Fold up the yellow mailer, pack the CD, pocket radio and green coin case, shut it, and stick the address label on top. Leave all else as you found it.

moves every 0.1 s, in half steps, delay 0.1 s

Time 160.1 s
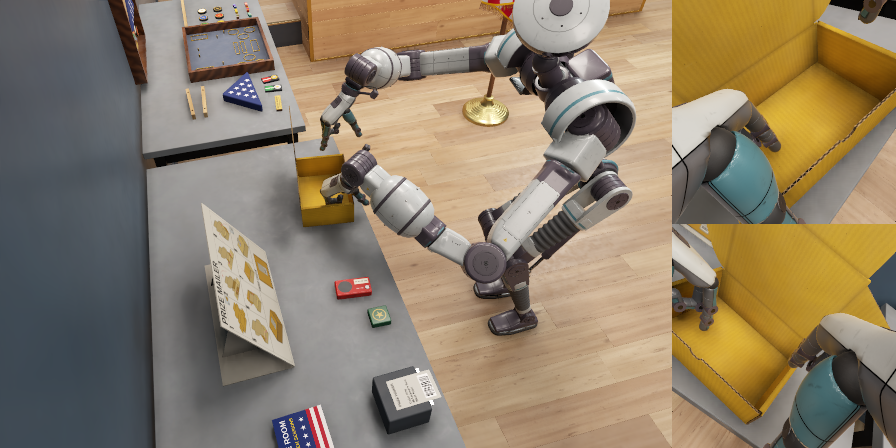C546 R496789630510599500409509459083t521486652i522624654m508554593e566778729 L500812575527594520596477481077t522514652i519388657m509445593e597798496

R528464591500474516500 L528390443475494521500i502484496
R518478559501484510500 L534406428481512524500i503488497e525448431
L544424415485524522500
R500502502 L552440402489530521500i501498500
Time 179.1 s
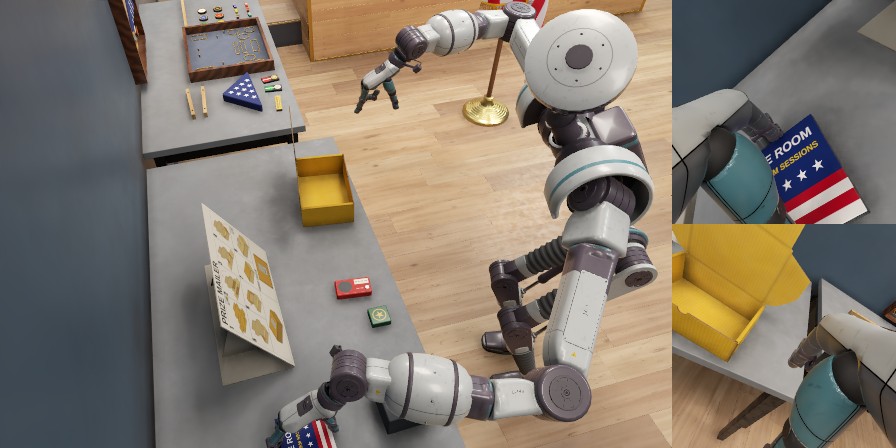C546 R528775654500600500401500486083t521486652i522624654m508554593e654728714 L474820381503599488595500531119t522518650i530375655m506378655e612775386

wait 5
L500478500e499486496
L500452500
L500422498
L501412504
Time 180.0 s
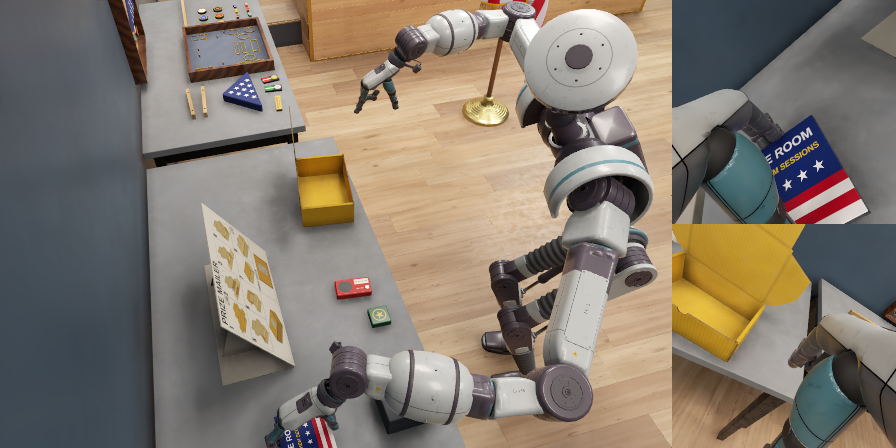C546 R527775654500600500401500486083t521486652i522624654m508554593e654728714 L474815380504599488595500531119t522518650i530375655m506378655e612773385

L502400516500504500500
L505404537500508500500
L512428574500516500500
L518458607500524500500e503490494
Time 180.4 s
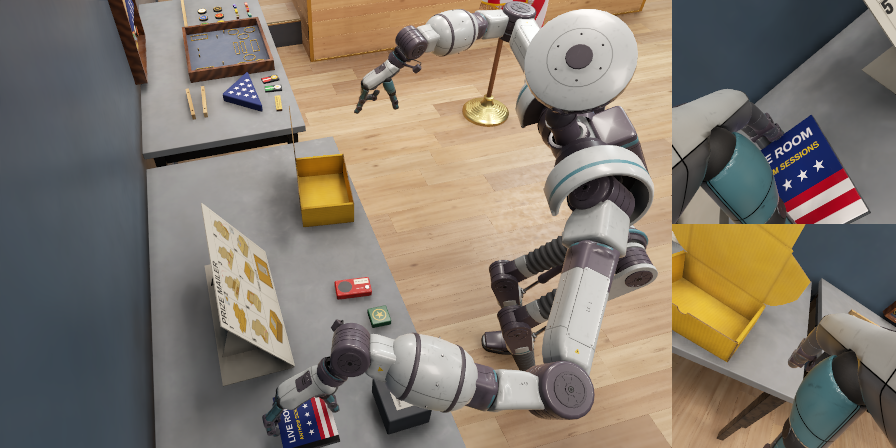C546 R527775654500600500401500486083t521486652i522624654m508554593e654728714 L475796385503599488596501527119t522518650i530375655m506377655e610768384

L523484630500530498500
L522492634502532498500
L522498636502532498500t499479503
L522500636502530498500
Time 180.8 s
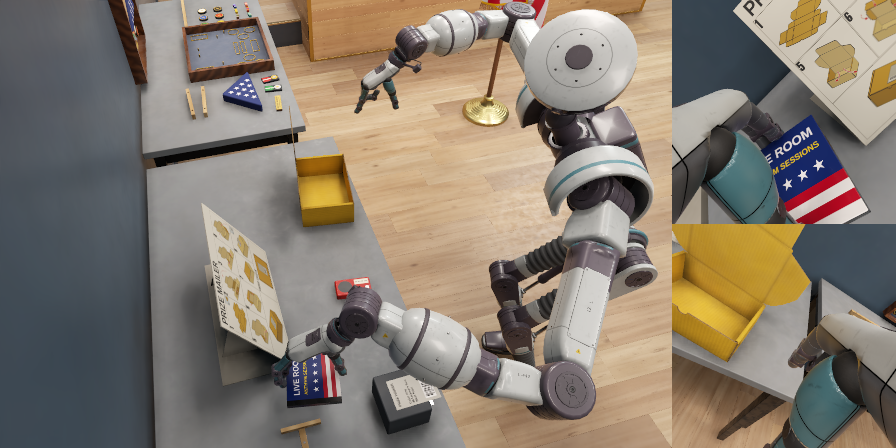C546 R527775654500600500401500486083t521486652i522624654m508554593e653728714 L479792410500599487600501507119t522517650i530375655m506377655e610767383

L522498636502530498500
L522498638502532498500e476514517
L522496638502532500500t498481503i499517503m501510501e471518522
L524496636500532500500e466522526
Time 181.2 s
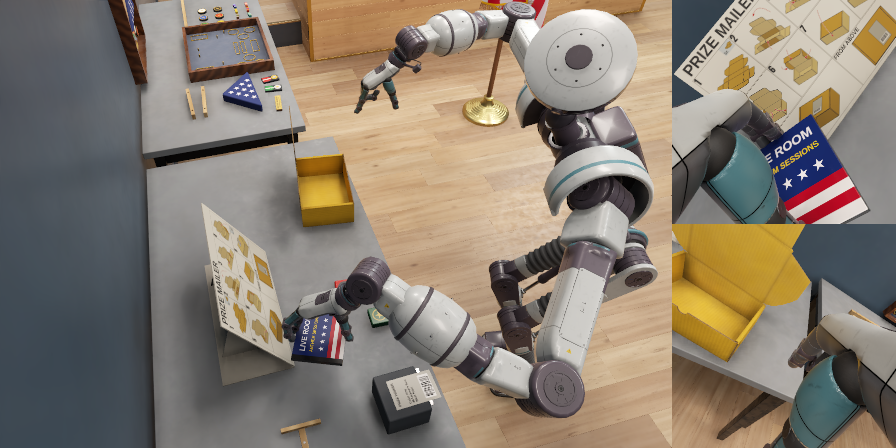C546 R527775654500600500401500486083t521486652i522624654m508554593e653728714 L484791437498599487599500486119t522516651i530374655m506376655e607771386

L524498636500532498500e459528533
L522498634502530498500e453526538
L520498636502530498500e450526542
L522498636502532498500
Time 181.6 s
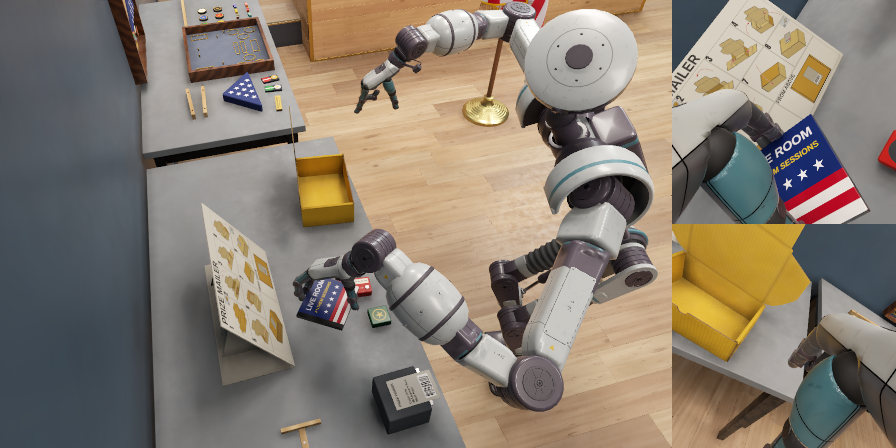C546 R527775654500600500401500486083t521486652i522624654m508554593e653728714 L489791464495599488594500466119t522517651i530374655m506376655e599775392

L522496636500532500500
L522496636502532500500
L522496634502530500500
L522496634502530498500
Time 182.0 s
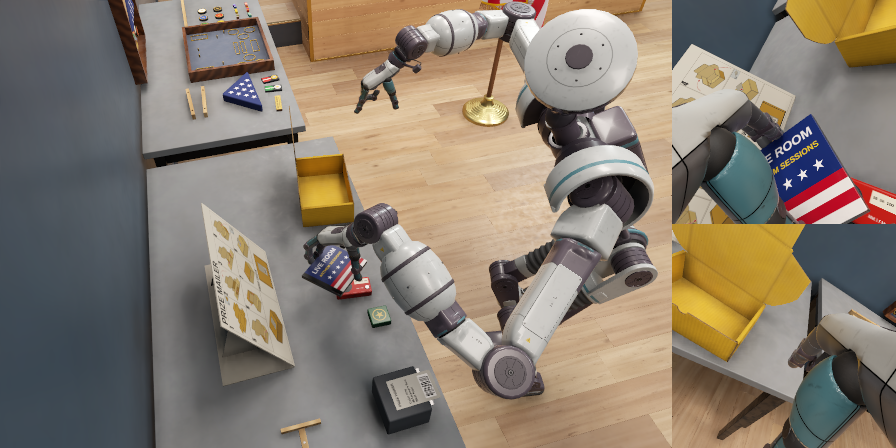C546 R527775654500600500401500486083t521486652i522624654m508554593e653728714 L493790491493599489584500446119t522517651i530374655m506376655e588781402

L522494634500530498500
L522496634500532498500
L522496634500532500500e440510573
L520496634502530500500t497481503i500517503
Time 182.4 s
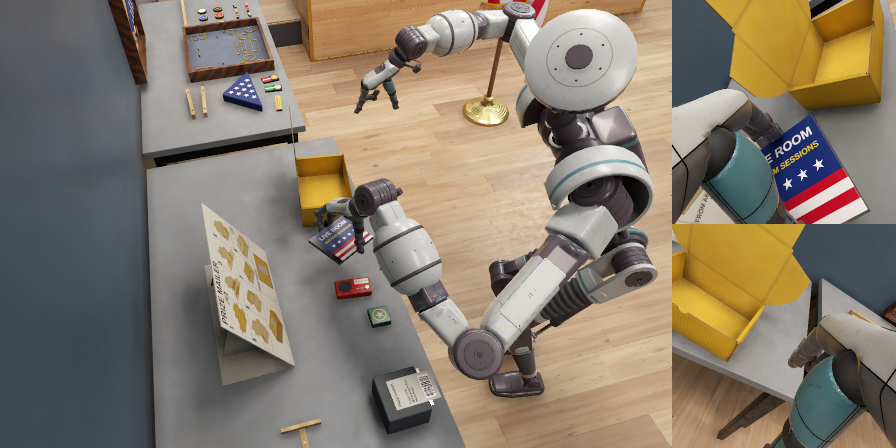C546 R527775654500600500401500486083t521486652i522624654m508554593e653728714 L498789518492599491571499429119t522517651i530374655m506376655e576785417

L514494633502530500500
L506496634502532500500
L490496634500534500500
L472496631500534500500
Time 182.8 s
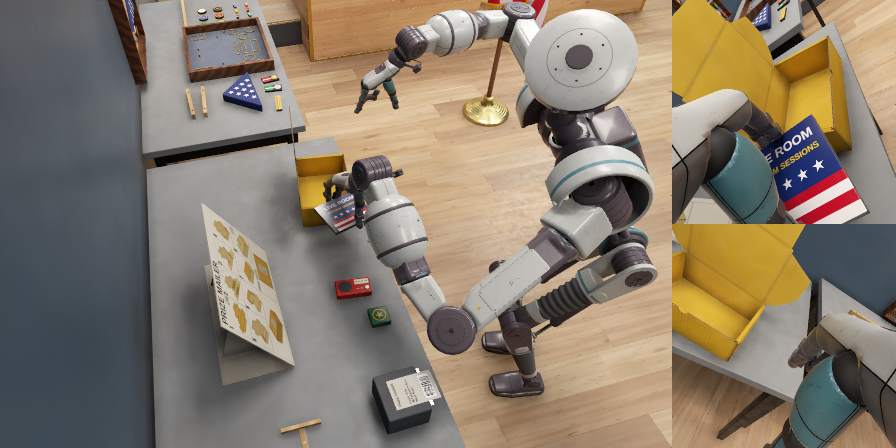C546 R527775654500600500401500486083t521486652i522624654m508554593e653728714 L500789545490599493554500416119t521517651i530374655m506376655e564786434

L459494628502534500500
L451494625502534500500t499482503i499517503m500511500
L447494624502534500500
L447500622502532502500
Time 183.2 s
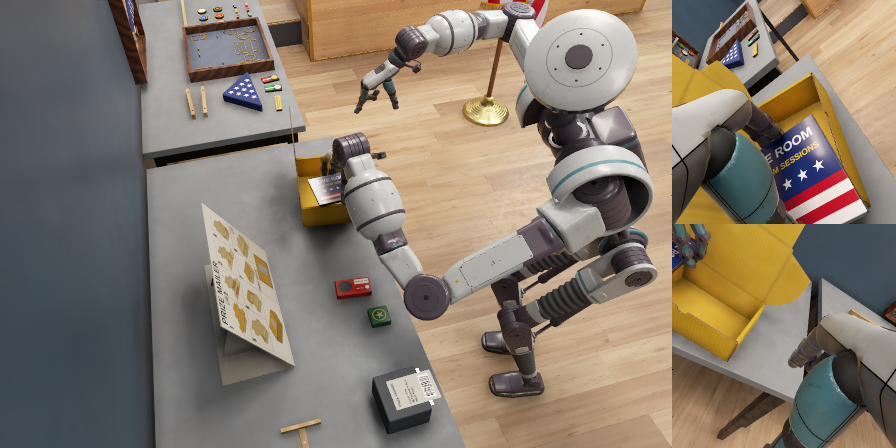C546 R527775654500600500401500486083t521486652i522624654m508554593e653728714 L492788571489599495532499405119t521517650i530374655m506376655e552783456

L451520610502528502500
L460538589502524502500
L475536551
L489516519502506502500
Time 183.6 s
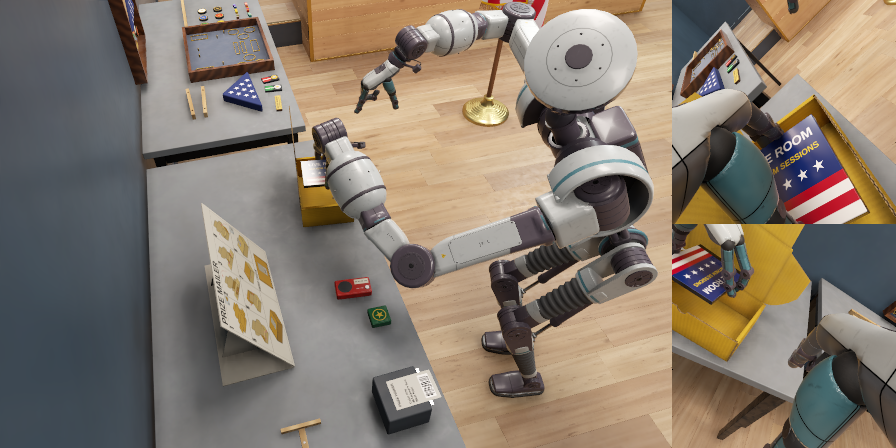C546 R527775654500600500401500486083t521486652i522624654m508554593e653728714 L483792592489599498514499401119t521517650i530375655m506376655e546779477

hold
hold
Lt500482503
hold
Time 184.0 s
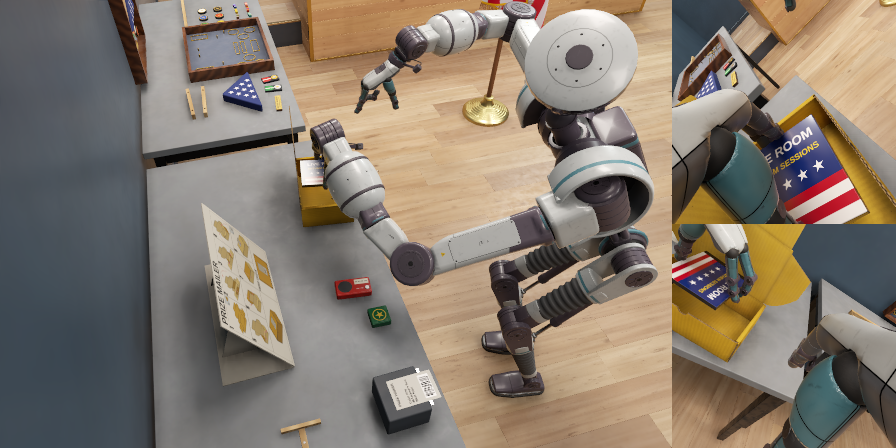C546 R527775654500600500401500486083t521486652i522624654m508554593e653728714 L483793592488599498513500401119t521517650i530375655m506376655e546779480

hold
hold
hold
hold
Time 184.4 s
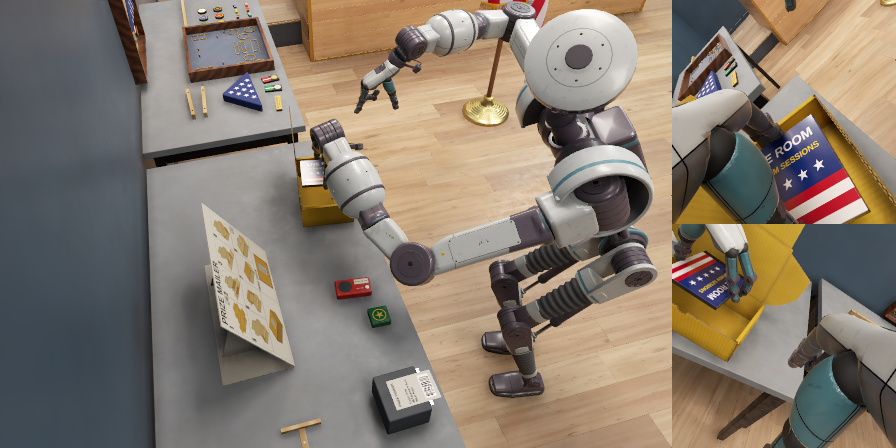C546 R527775654500600500401500486083t521486652i522624654m508554593e654728714 L483793592488599498513500401119t522517651i530374655m506377655e546779479

hold
hold
hold
hold
hold
hold
hold
hold
hold
hold
hold
Lt499483503i499518503
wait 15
Lt498483503i499517503m500510501
hold
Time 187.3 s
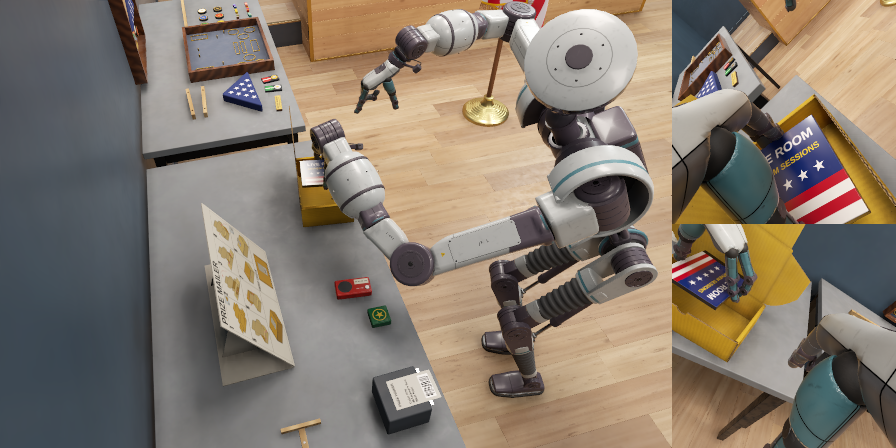C546 R527775654500600500401500486083t521486652i522624654m508554593e654728714 L483793592488599498513500401119t522517650i530375655m506377655e546779479

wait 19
Lt498484503i500517503
hold
hold
hold
hold
hold
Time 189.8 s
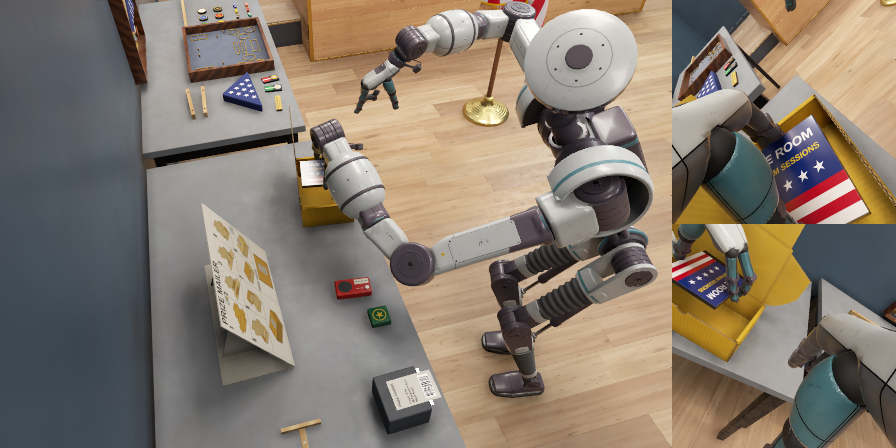C546 R527775654500600500401500486083t521486652i522624654m508554593e654728714 L483793592488599498513500401119t522518650i530376655m506378655e546779479

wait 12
L500526500
L498552498
L498572498
L498568500e515528492
L500568500e515526494
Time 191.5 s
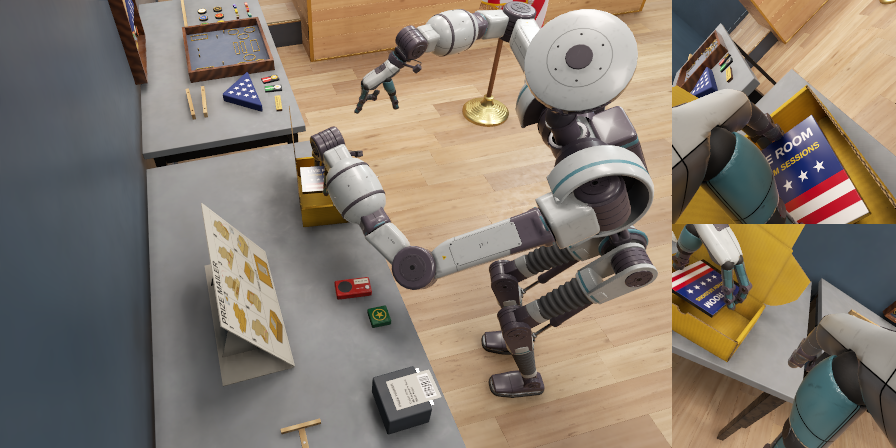C546 R527775654500600500401500486083t521486652i522624654m508554593e654728714 L482802592488599498513500401119t522518650i530376655m506378655e548784479

L500566500e515528494
L500558500e515526496
L500550500
L500538500
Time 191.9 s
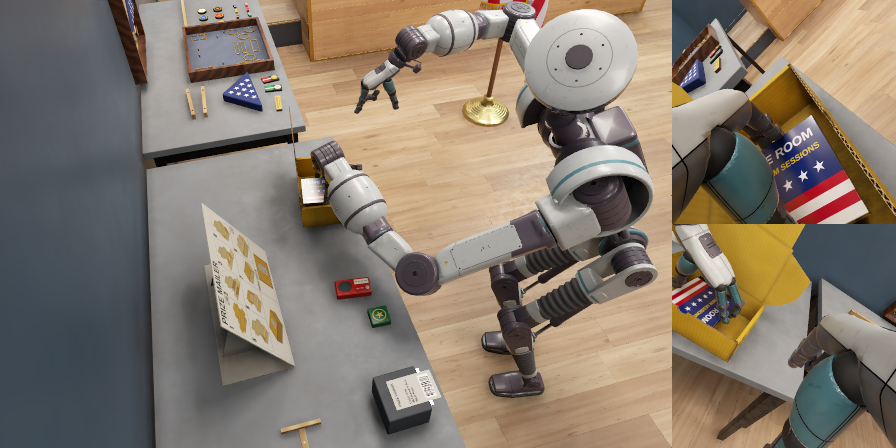C546 R527775654500600500401500486083t521486652i522624654m508554593e654728714 L482815592488599498513500401119t522518650i530376655m506378655e551789478

L500532498
L502518498
L500506500
hold
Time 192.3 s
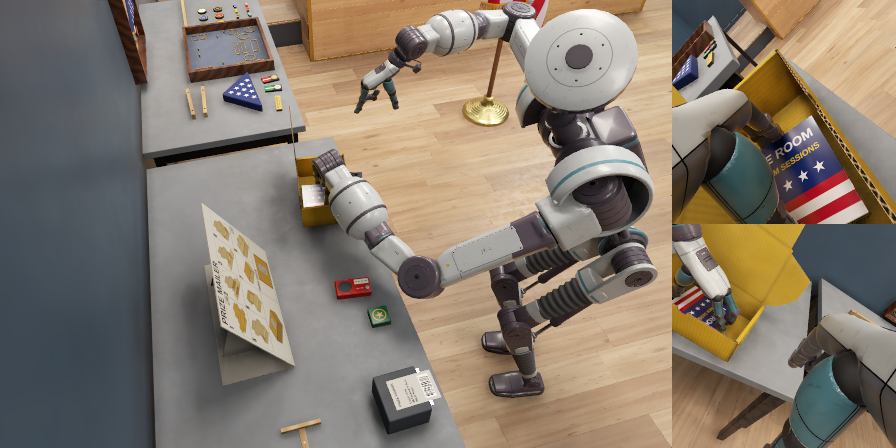C546 R527775654500600500401500486083t521486652i522624654m508554593e654728714 L482821592488599499513500401119t522518650i530376655m506378655e552792478

hold
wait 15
Lt499488503i499508502m500506501
Lt500497501i500503501m500502500
Lt500501500i500499500m500499500
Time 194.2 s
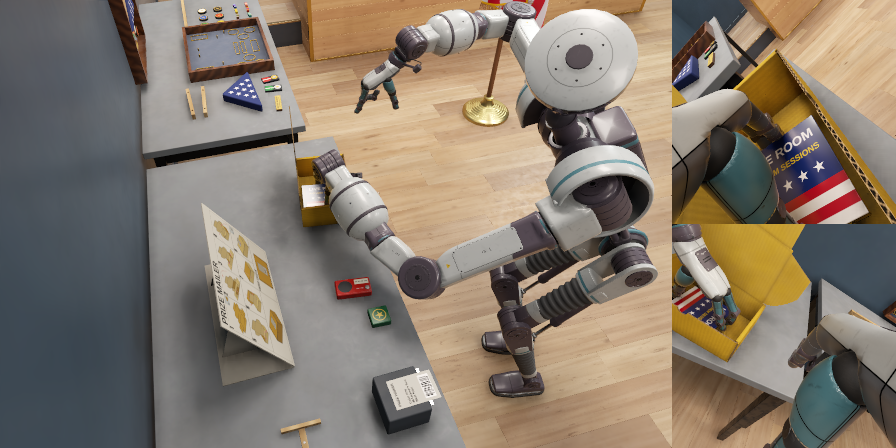C546 R527775654500600500401500486083t521486652i522624654m508554593e654728714 L482821592487599499513501401119t522519650i530376655m506378655e553792478

hold
Li500498499m500498500
Lt500499500m500498500
Lt500502499i500495498m500495500
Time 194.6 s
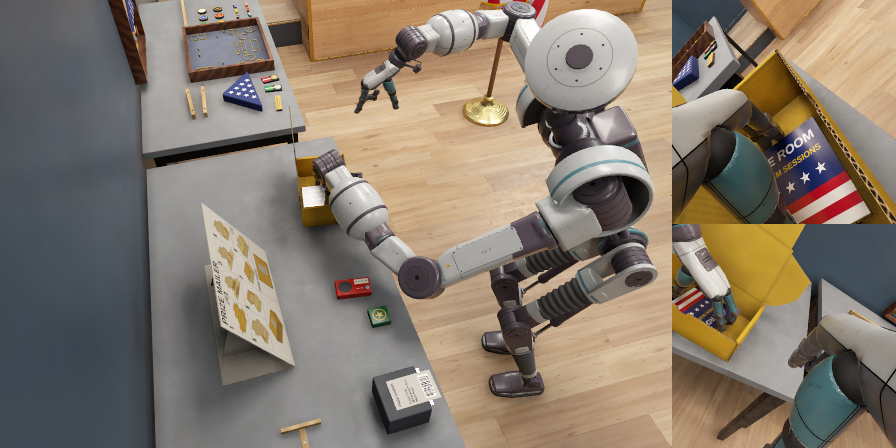C546 R527775654500600500401500486083t521486652i522624654m508554593e654728714 L482821592487599499513501401119t522521649i530376655m506377655e553792478

Lt500505498i500487495m500489498
Lt500505497i500486493m500486496
Lt500501498i501480488m500487494
L500500500t500498500i501487491m500495497
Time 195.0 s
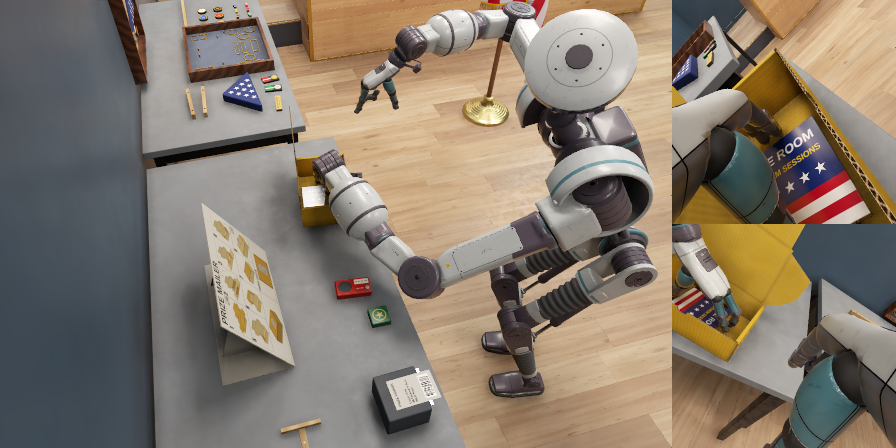C546 R527775654500600500401500486083t521486652i522624654m508554593e654728714 L482821592488599499513500401119t522526647i530366651m506364652e553792478

Lt500496501i500496498
Li500504503
Lt500499499i500506504m500501500
hold
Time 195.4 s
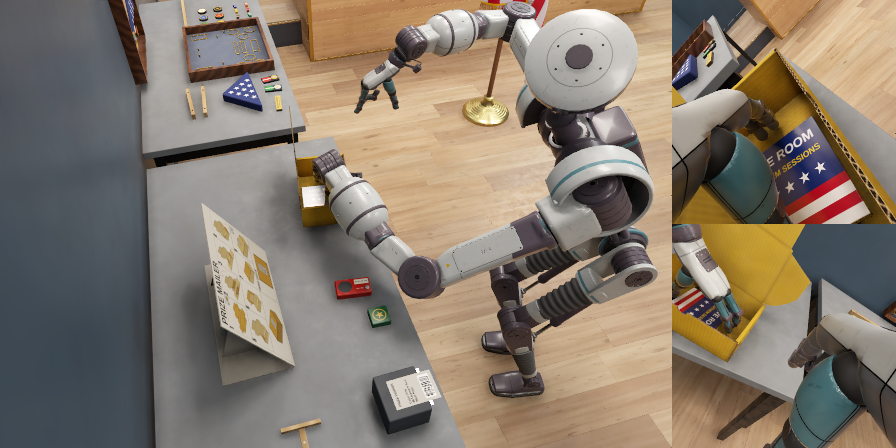C546 R527775654500600500401500486083t521486652i522624654m508554593e654728714 L482821592488599498513500401119t522522648i530360647m506361650e552792478

hold
L500494500
L500468500
L500438500
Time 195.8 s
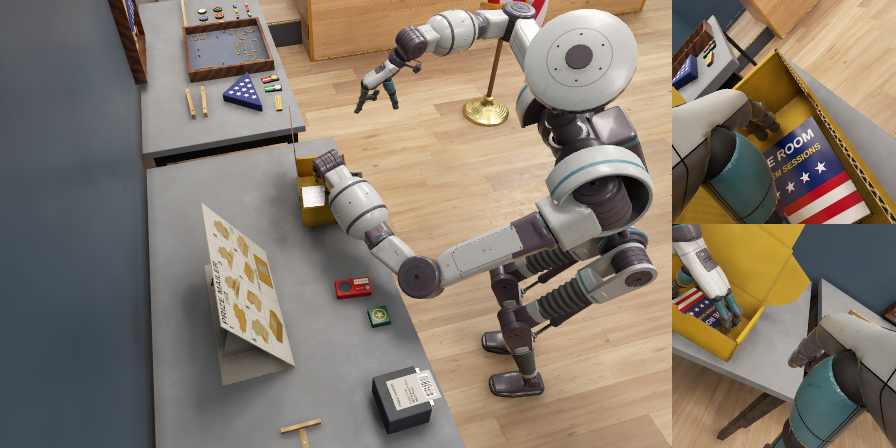C546 R527775654500600500401500486083t521486652i522624654m508554593e654728714 L482821592488599498513500401119t522521647i530362649m506362650e552792478

L500410500
L502396500
L500384500
L504392488
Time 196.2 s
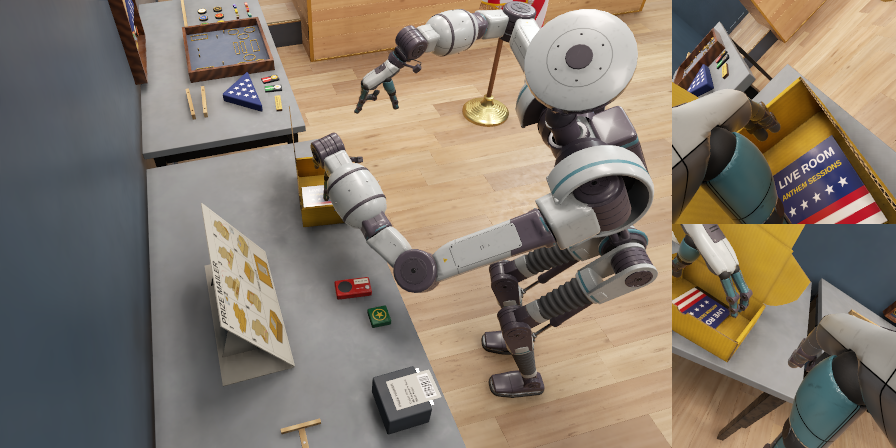C546 R527775654500600500401500486083t521486652i522624654m508554593e654728714 L482802592487599499513500401119t522521647i530362649m506362650e549785478

L513434445e494474455
L524480398e516506409
L530506369500498498500e532522383
L532508365
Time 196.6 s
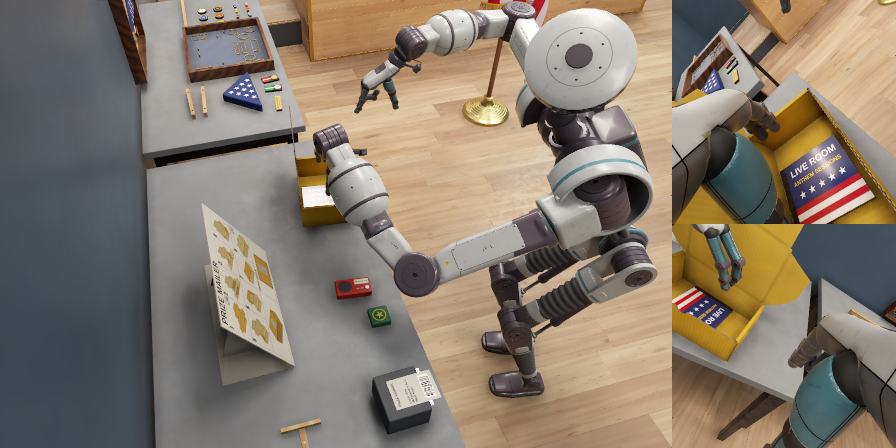C546 R527775655500600499401500486083t521486652i522624654m508554593e654728714 L485791579487599498513500401119t522521647i530362649m506362650e547780470

L532506367
L534508369
L532508369
L532510367
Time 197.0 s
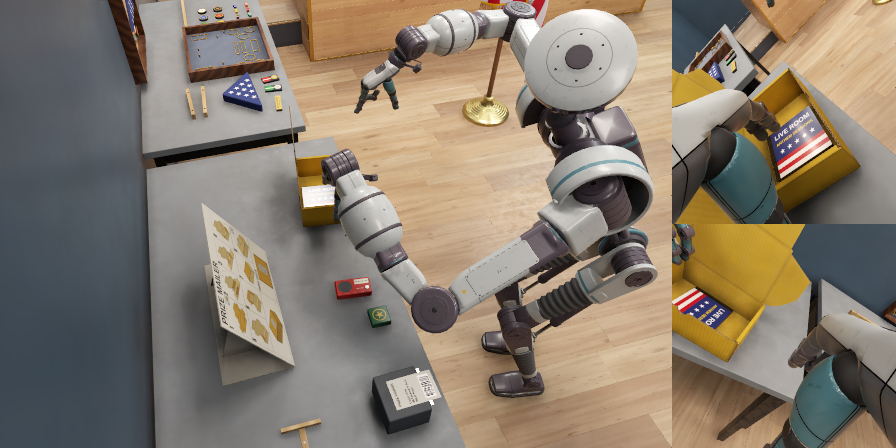C546 R527775654500600500401500486083t521486652i522624654m508554593e654728714 L492792553487599499513501401119t522521647i530362649m506362650e556784447

L532508365
L532508367
L532508367498498498500
L532508367
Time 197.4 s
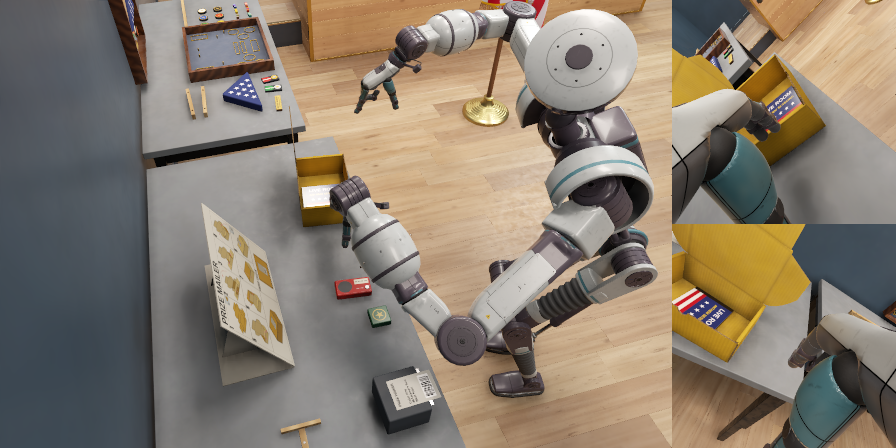C546 R527775654500600500401500486083t521486652i522624654m508554593e654728714 L498793527487599499513501401119t522521647i530362649m506362650e569786426

L532508367e580480402
L531516373
L527540389
L522558414
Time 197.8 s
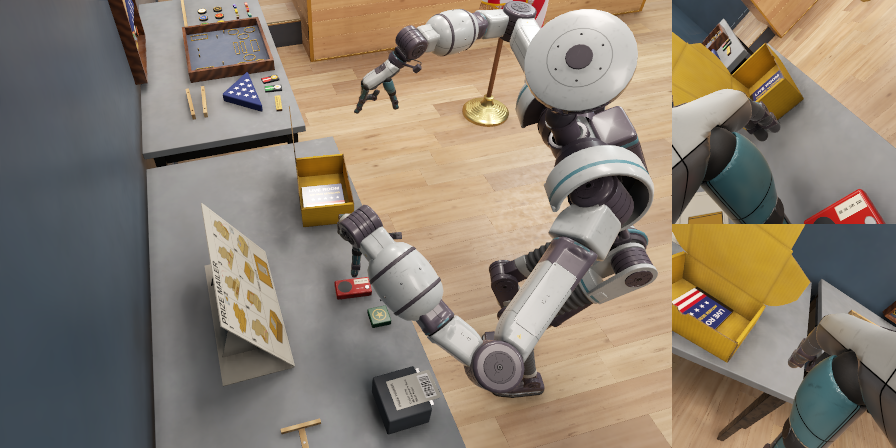C546 R527775654500600500401500486083t521486652i522624654m508554593e654728714 L504795501487599499514501401119t522521647i530362649m506362650e584783407

L511544451
L502518482
hold
hold
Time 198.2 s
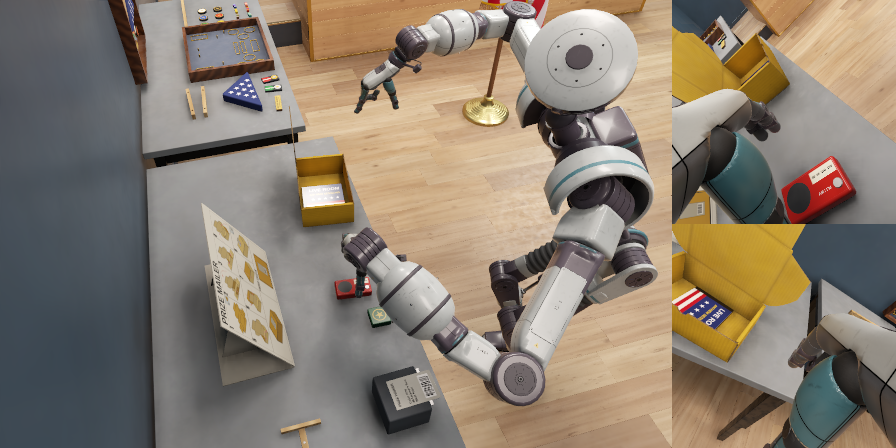C546 R527775654500600500401500486083t521486652i522624654m508554593e654728714 L506802493488599499514501401119t522521647i530362649m506362650e594783400

hold
hold
hold
hold
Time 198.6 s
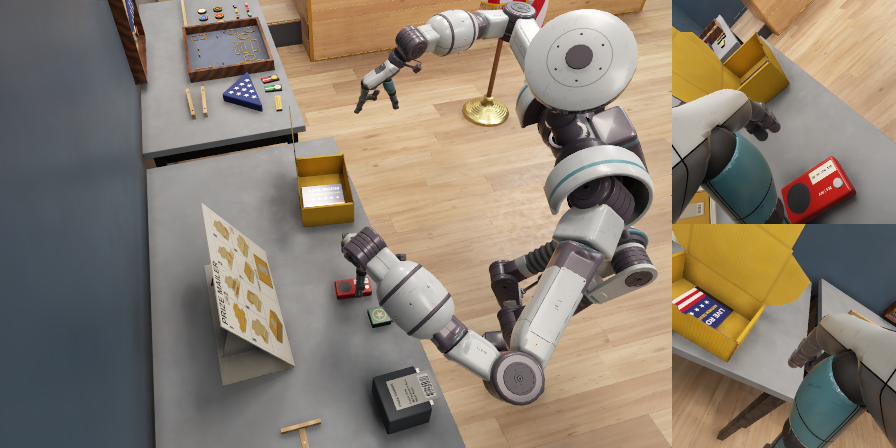C546 R527775654500600500401500486083t521486652i522624654m508554593e654728714 L506802493488599498514500401119t522521647i530362649m506362650e594783400

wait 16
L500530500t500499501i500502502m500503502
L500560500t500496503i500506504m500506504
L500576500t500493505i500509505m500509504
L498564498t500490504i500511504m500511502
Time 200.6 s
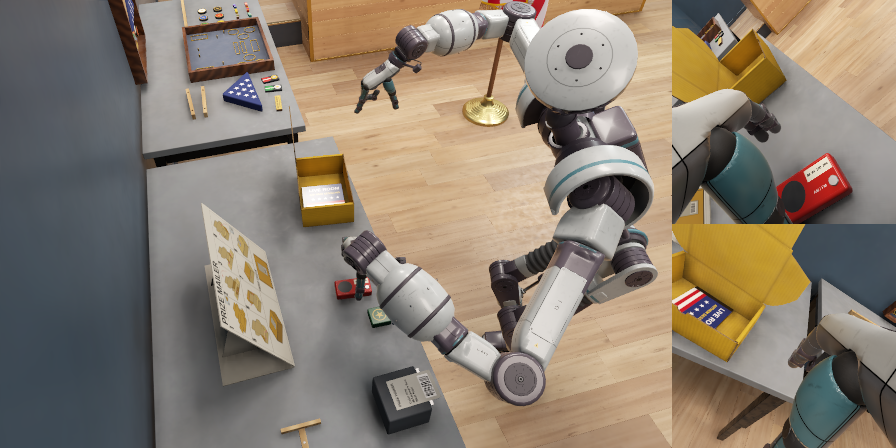C546 R527775654500600500401500486083t521486652i522624654m508554593e654728714 L506808493488599498514500401119t522520648i530364651m506365652e595785400

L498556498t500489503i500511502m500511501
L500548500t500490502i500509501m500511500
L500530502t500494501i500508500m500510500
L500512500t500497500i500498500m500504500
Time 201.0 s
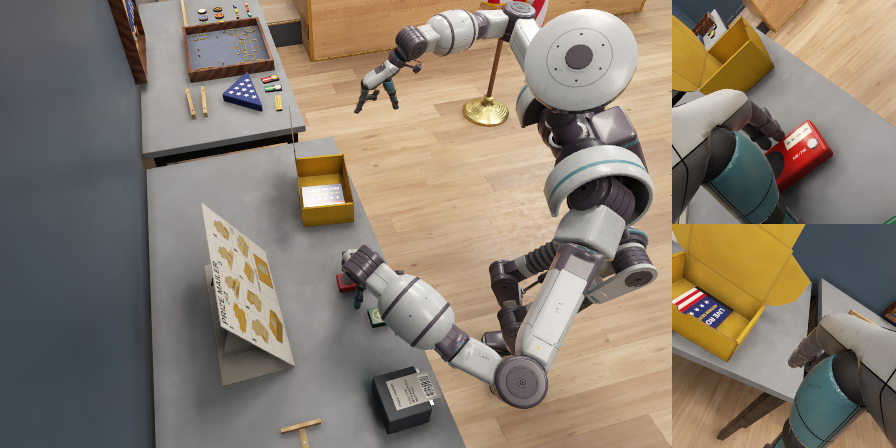C546 R527775654500600500401500486083t521486652i522624654m508554593e654728714 L506819493488599498514500401109t522507653i530378655m506379654e598789400

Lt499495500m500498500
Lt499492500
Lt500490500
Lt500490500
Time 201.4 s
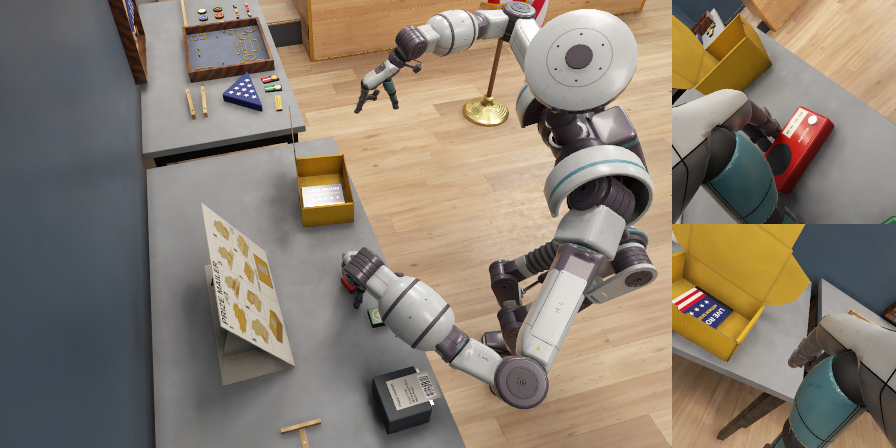C546 R527775654500600500401500486083t521486652i522624654m508554593e654728714 L506821493488599498514500401102t521500653i530374654m506381654e599790401

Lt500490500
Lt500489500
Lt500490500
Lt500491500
